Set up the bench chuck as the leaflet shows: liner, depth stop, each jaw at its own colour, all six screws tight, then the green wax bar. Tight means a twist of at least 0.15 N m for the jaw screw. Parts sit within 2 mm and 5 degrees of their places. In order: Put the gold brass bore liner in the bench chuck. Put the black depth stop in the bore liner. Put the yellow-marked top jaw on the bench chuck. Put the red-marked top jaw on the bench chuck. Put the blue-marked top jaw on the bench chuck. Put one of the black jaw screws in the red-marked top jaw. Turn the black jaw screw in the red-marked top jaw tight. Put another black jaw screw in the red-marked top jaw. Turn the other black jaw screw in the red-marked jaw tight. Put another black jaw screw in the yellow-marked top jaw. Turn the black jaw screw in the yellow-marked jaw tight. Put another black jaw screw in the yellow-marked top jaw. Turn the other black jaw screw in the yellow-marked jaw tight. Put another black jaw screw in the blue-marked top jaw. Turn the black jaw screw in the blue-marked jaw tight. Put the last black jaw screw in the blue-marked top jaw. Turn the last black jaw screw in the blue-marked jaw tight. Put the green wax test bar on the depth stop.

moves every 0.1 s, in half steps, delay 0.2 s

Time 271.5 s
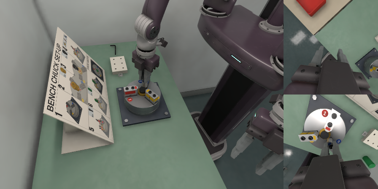C551 R512627371501600500411501545015e539509393 L570601280478594474422499563048e601485318

R511500503500378500500
R511502503500378500500
R510500504499388501500
R506500506499430501500
R501498504500474500500
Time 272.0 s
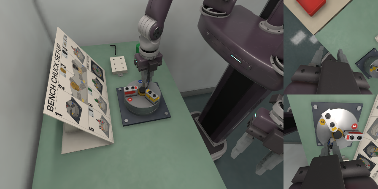C551 R514627372501600501415501448015e540508392 L570601280478594474422499563048e601485318

hold
hold
R499500499500534500484
R497500497500570500500
R494498497500598500500
